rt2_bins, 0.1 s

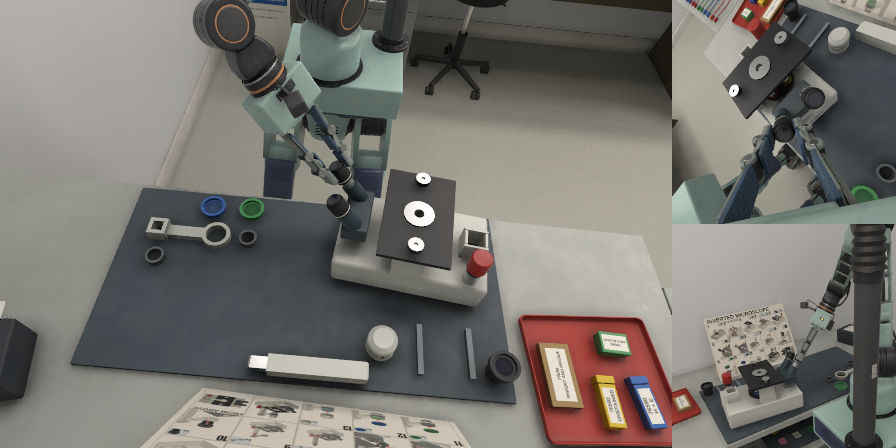R 361 39 207, 7 57 -82, 81 -51 -28, 30. Base. Camera 862 56 767, -56 -1 -83, -9 99 5

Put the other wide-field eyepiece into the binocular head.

0 128 128 126 128 128 128 207 128 128 128
